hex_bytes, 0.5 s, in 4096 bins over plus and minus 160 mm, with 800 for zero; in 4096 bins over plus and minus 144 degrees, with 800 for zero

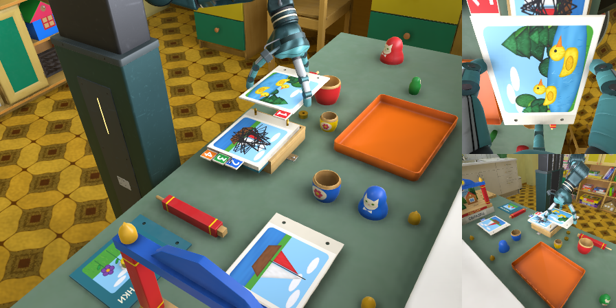R 102 538 926, 0 100 -1, -40 0 92, 148, tips 0 -94 146, 80 46 147, -79 46 148. Base. Camera 670, -5 63 78, 100 7 0

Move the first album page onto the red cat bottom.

2CDA018787FD8038080008008008007FF7F3807800800800800800800
